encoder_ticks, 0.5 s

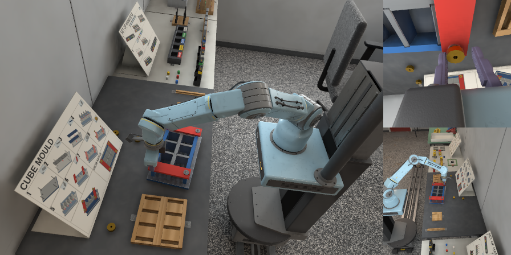R joints -43 56 -39 78 18 69 157, 629 230 94, 0 0 -100, -3 100 0, 38. Torso joints 515. Base. Camera 511 857 928, -1 -70 -71, -99 -8 10
1561,2686,1607,2937,2255,2835,3830,38,515,0,0,2048

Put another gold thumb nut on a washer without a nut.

1633,2659,1665,2895,2171,2862,3610,38,515,0,0,2048
